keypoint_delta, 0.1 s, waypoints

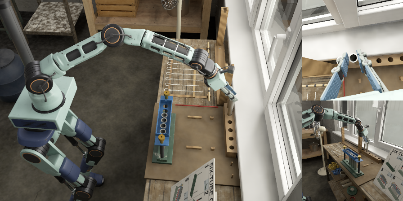R 329 1023 939, 61 79 2, 3 0 -100, 26. Base. Camera 2017, -3 74 67, 100 4 0

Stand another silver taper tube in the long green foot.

R485437497500500492499500507 B500501500
